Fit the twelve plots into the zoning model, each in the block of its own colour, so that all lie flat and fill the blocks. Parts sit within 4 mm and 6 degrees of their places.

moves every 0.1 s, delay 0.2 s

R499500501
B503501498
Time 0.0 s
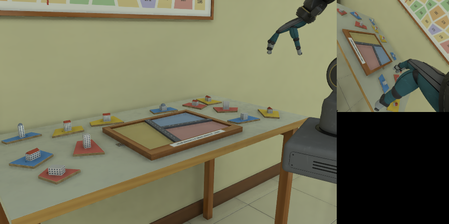C516 R598519509500600500418500557080t513490603i518589604m503590605e638471420

B512502492
B525504484
B537507476
B548509469
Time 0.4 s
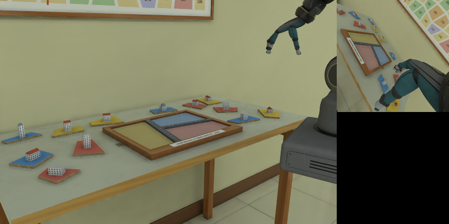C516 R596519512500600501420499559080t513490603i518589604m503590605e633471422

B556509464
B561509461
B564510459
B565511458
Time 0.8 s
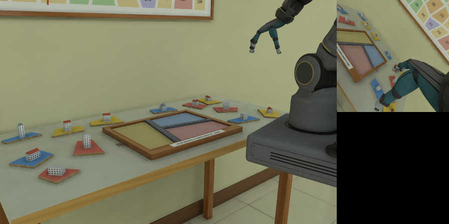C516 R582519526500600500426500567080t513490603i518589604m503590605e611471433

B562510459
B557509463
B550508468
B541507474
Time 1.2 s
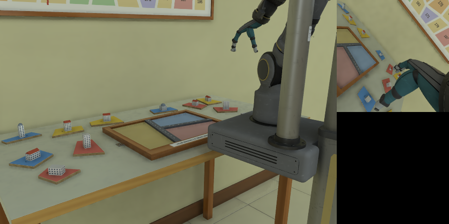C516 R569519543500600500434500575080t513490603i518589604m503590605e587471447

B529505481
B516503489
hold
hold
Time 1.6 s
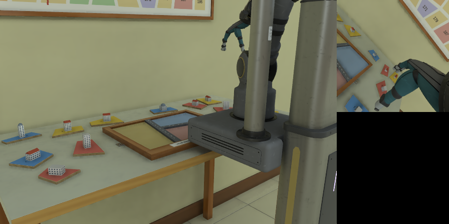C516 R563519553500600500439500579080t513490603i518589604m503590605e575471456

hold
R500500501
hold
hold
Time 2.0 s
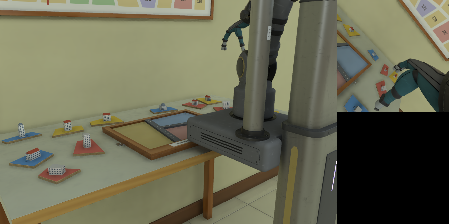C516 R564519553500600500439500579080t513490603i518589604m503590605e575471456

R498508513500501500500t500502501i500498501m500498500
R497518526500502500500t500507501i500493501m500492500
R495529542499504500500t500511501i500489501m500488500
R494535551500505500500t500512500i500488500m500488500
R493539555500505500500t500512500i500489500m500488500
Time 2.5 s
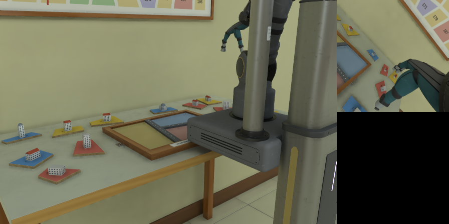C516 R563522558500600500440500580078t513494604i518584605m503585605e575468463

R493540557501505500500t500502500i500500499m500499500
R493540557501505500500t500513500i500492500m500494500
R493541558501506500500t500503500i500498500m500498500
R493541558501506500500t500504500i500495500m500495500
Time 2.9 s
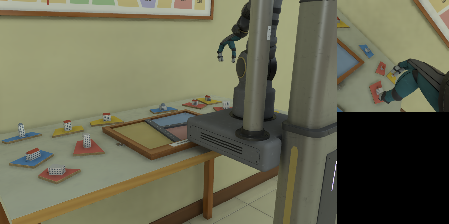C516 R561535576500600499444501583058t513504605i518575605m503575605e573463485

R493541558501506500500t500508500i500493500m500496500
R493540557501505500500t501523496i500484498m500492499
R493540557501505500500t500503500i500497500m500498500
R494541557501505500500t500493500i500505500m500501500
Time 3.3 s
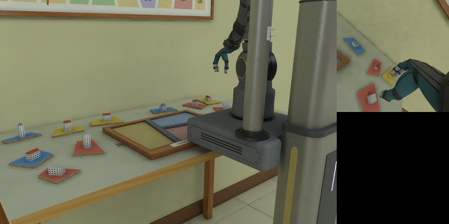C516 R559548595500600499450501587043t513512605i518567605m503570605e566467508

R493541558501506500500i500509501
R493541557501506500500
R493540557502506500500
R493539556502505500500
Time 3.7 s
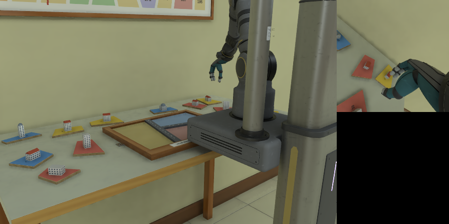C516 R557562614500600499455501589044t513512605i518568605m503569605e561478527

R493537553501505500500
R494531545501504500500
R495524534
R497514521
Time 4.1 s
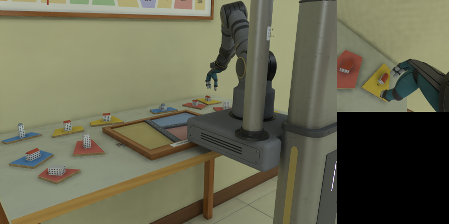C516 R555575632500600499460501592047t513510604i518569605m503569605e559495542

hold
R500501504501501500500
hold
hold
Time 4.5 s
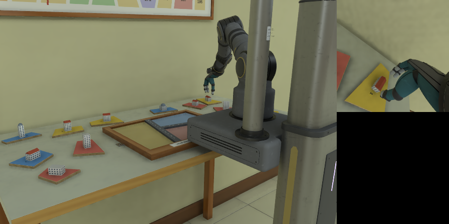C516 R554580639500600499462501592047t513510604i518569605m503569605e559501545

hold
R496501496
R493503493
R492508493
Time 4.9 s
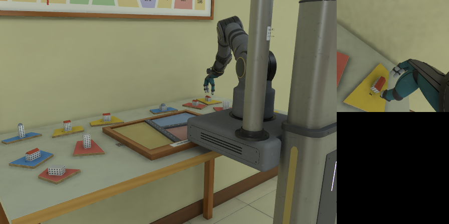C516 R554580639500600500463500593047t513510604i518569605m503569605e559501545

R496513496t500502500i500498500m500498500
R498518498t500506500i500497500m500499500
R500520499t500504500i500498500m500498500
R500516500t500505500i500495500m500495500
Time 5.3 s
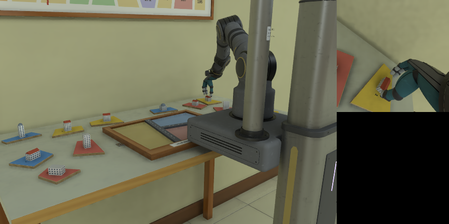C516 R552584637500600500463500593044t513511604i518567605m503568605e558501545

R500511500t500504500i500495500
Rt500504500i500495500m500495500
Rt500504500i500494500m500495500
Rt500504500i500495500m500495500
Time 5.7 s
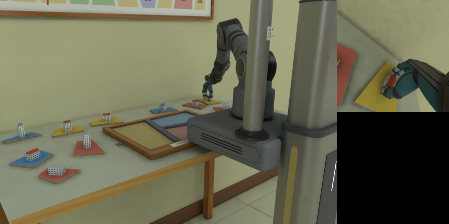C516 R552589637500600500463500593034t513516605i518562605m503564605e559503546

Rt500499500i500499500m500495500
Rt500502500i500498500m500499500
Rt500505499i500497499
R500499500
R500496500t500507499i500496499m500499499
R500486500t500506499m500498499
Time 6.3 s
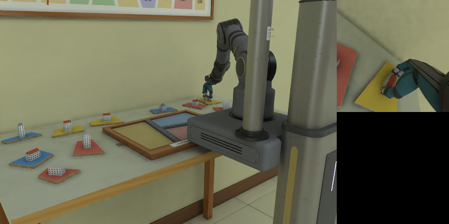C516 R552589637500600500463500593031t513516605i518560606m503561606e559503546

R499477499t500505499
R498475497500497500500
R495479493500494500500
R492485488500490500500
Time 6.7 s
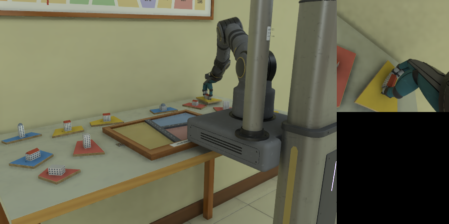C516 R552584637500600500462500593031t513517604i518560605m503561605e558500545

R488489482500486500500
R484491477500481500500
R481492473500478501500
R480493471500476501500
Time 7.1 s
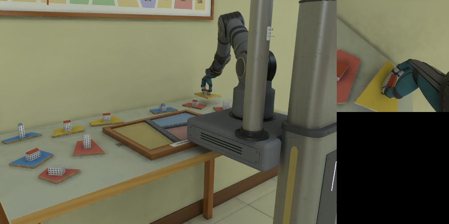C516 R549579633500600500451500587031t513517604i518560605m503561605e560494542

R479494470499476500500
R480496470499476500500
R479497470499476500500
R480499470500476500500
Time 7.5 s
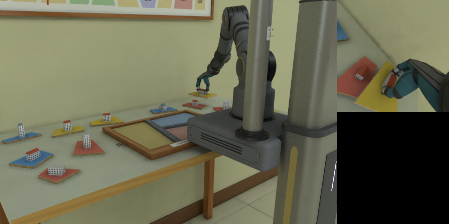C516 R542577623500600500429500571031t512517604i518560605m503561605e563489539

R480499470500476500500
R480500470500475500500
R480499470499475500500e496496496
R479500470499476500500
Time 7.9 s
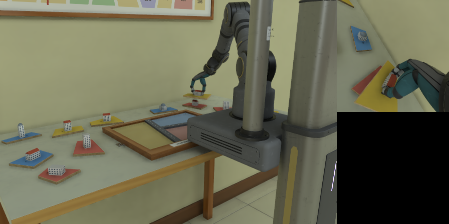C516 R535576613500600501412500548031t512517604i518560605m503561605e563487537

R479500470499476501500
R480500471499476501500t501505500
R480499470500476500500
R480499471500476500500
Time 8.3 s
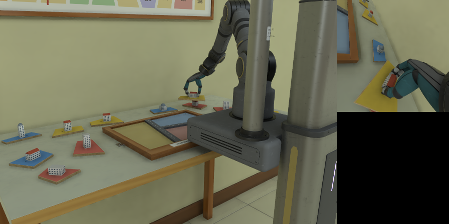C516 R528577603500600500402500521031t512517604i518560605m503561605e562486536

R479500470500476500500
R479501470499476500500
R480501470499476500500
R480500470499475500500
